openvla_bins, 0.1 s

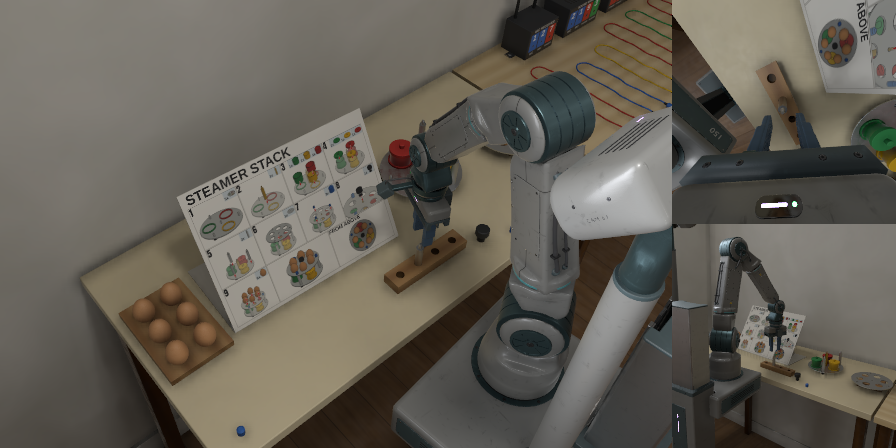R 174 17 1413, 0 66 75, -31 -71 63, 34. Base. Camera 1187, 0 -66 -75

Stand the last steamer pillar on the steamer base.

128 128 128 128 128 128 78 128 128 128
